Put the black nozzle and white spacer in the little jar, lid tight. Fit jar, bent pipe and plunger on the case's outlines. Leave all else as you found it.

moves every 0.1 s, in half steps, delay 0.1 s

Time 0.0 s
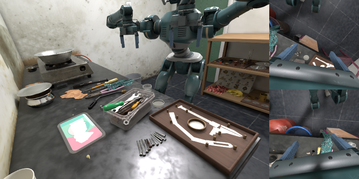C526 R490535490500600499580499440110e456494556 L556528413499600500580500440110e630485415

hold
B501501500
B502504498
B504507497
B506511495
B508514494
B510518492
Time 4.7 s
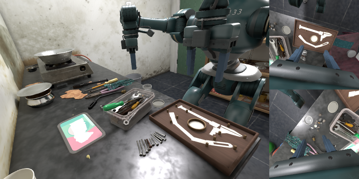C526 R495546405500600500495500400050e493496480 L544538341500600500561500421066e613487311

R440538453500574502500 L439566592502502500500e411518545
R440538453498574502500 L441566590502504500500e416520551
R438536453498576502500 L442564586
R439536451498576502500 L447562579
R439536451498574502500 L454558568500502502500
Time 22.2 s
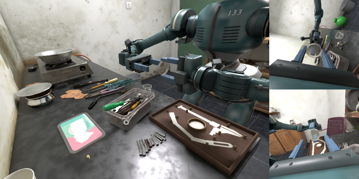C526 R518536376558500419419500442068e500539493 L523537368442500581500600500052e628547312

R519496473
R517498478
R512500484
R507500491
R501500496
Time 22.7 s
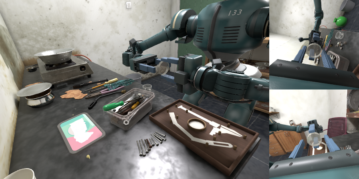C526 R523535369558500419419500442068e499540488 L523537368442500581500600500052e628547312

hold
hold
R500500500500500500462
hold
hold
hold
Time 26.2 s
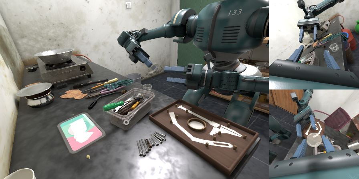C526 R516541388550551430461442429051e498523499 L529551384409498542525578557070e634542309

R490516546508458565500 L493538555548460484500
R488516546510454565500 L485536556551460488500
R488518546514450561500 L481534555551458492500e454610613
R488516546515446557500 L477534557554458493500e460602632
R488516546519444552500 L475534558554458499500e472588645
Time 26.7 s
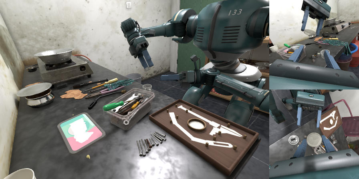C526 R513546400533583455530446421051e497517498 L526561400400499505505540591070e620566329

R489516544522442550500 L475534556551460504500e480568646
R491522537524442543500 L473532544541466505500e481544623
R494526529525442539500 L467530528531474504500e490528598
R496534519526444533500 L461530511518486502500e491512560
R497542508525452525500 L459526497508494501500
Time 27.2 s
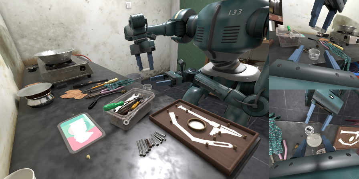C526 R511552410509599487583485446051e494514491 L517570411403499474474502597070e614582364

R498548502518468516500 L465520492
R500548500509482509500 L475512495
R502540502504492503500 L490506497
R502528502
R500514500 L500500500
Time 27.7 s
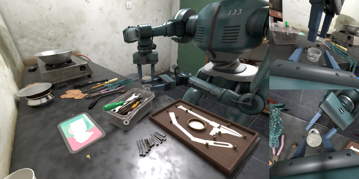C526 R510563411500600501594500465051e493516483 L511574410404500473473500596070e611582367

hold
hold
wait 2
R500504500502500502500 L498502500
R500510500504500501500 L494508499502500500500
R502516500506500503500 L490516499
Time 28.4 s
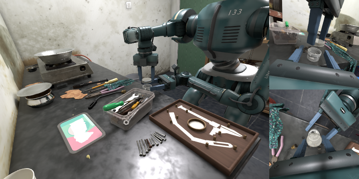C526 R510565411499600501594501465051e493517483 L510574410404500473473500596070e611582367

R500522500506500503500 L488520500
R500522500 L490518501
R500518502502500502500 L494516501
R502510502 L498510500
R502504500
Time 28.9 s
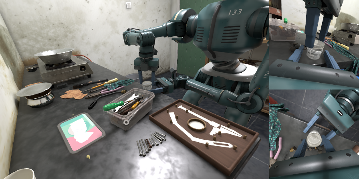C526 R511570411497600506594504465051e493519480 L508578410404500473473500596070e611582369

L500502500
L500502500500502500460
L500500500500502500460
L500500500500500500460
L500500500500500500465
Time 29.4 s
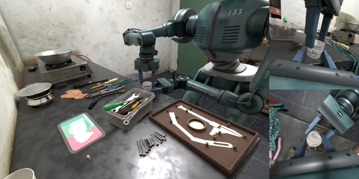C526 R511570411497600505594504465051e493519480 L508579410403500474474500597051e611582368

hold
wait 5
R500502500
R498504498
R498506498
R500508500
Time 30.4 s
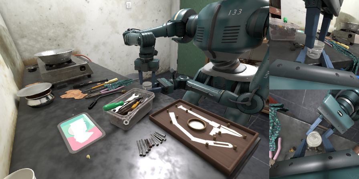C526 R510571411497600505594504465051e493519480 L508579410403500474474500597043e611582368

hold
R500506502500502500500
R499506504500504500500
R499506506500506500500
R499506506500506500500
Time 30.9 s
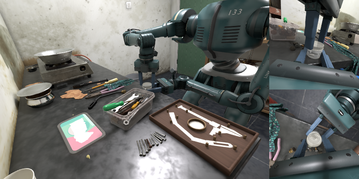C526 R510572411498600505593504464051e493520480 L508579410403500474474500597043e611582368

R499506504496504499500
R499506504494504499500
R500506502494504499500
R500506500496504499500
hold
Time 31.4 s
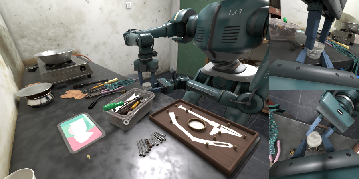C526 R510572411500600500591500459051e493520484 L508579410403500474474500597043e611582368

R500504500498500500500
R500502500
R500504500
R500506500
hold
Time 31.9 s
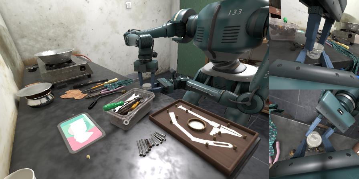C526 R510573411500600499591500459051e494521485 L508579410403500474474500597043e611582368

hold
R500502500500514500500
R500502500500530500500
R500502500500548500500
R500502500500564500500
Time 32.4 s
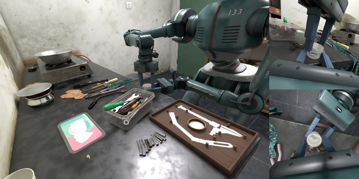C526 R510573411500600499586500449051e494521485 L508579410403500474474500597043e611582368

R500502500500580500500
R500502500500592500500
R500502498500598500500
R500502498500600500500
R500502498500598502500
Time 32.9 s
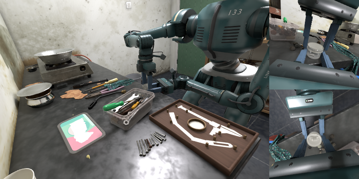C526 R510573411499600499528500404051e494523484 L508579410403500474474500597043e611582368

R500502498500598502500e500500496
R500502498500598500500
R500502498500598500500
R500502500500598502500
R500502500500598502500
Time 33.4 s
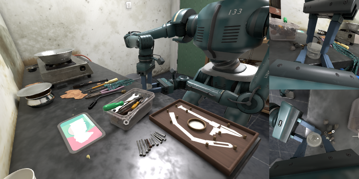C526 R510573411499600500441500419051e494524483 L508579410403500474474500597043e611582368

R500500500500598502500
R500500498500598502500
R498500498500598502500
R498500500500594502500e500502500
R498500500500590502500
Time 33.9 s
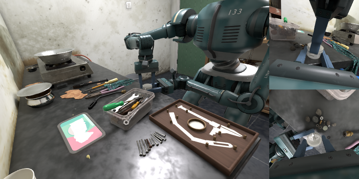C526 R510574411500600501400500497051e494526483 L508579410403499474474499597043e611582368

R500500500500586502500
R500500500500578502500
R500500500502572502500
R500500500502564500500
R500500500500558500500
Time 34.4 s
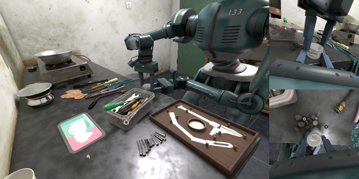C526 R510574411501600501426500567051e494528483 L508579410403500474474499597043e611582368

R500500500500552502500
R500500498500544502500
R500500498502534500500e498494498
R498500498500528500500
R498500498500522500500
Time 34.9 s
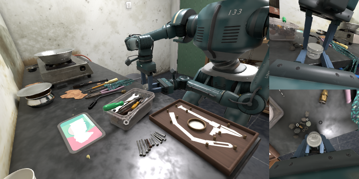C526 R510574411501600501458500591051e495528483 L508579410403500476476499597043e611582367

hold
hold
L500500498500492500519
hold
hold
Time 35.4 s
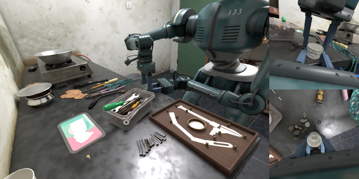C526 R510574411501600501464500593051e495528483 L508579410403500477477499597044e611582367

L500500500
hold
R500494500
R500484500
R500464500 L504500500500504500500
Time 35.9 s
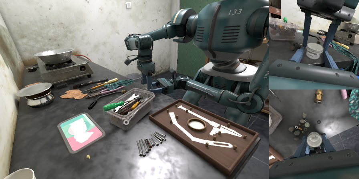C526 R510573411501600501467500594051e495528483 L508579410404500474474499596062e611582368

R503450496 L510498503500508500500
R509448479 L523498505500516500500e513498462
R519456459500498500500e489472447 L535496508500526500500e523496443
R532470432500498502500e490468421 L546494510500534500500e531492430
R541486408e499480395 L552490512500536500500e533486425
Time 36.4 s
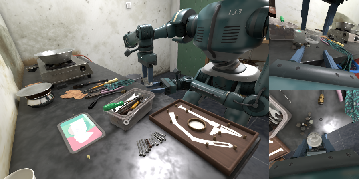C526 R512562407501600500466500594051e493522477 L513578411401500485485499599062e614582361

R547498395e509494382 L552486512498538500500
R551500389498498500500e518480383 L548486512498536500500
R553502389e528472384 L539486509500530500500
R551502389498498502500 L531488508500524500500
R550502387 L519494506500516500500
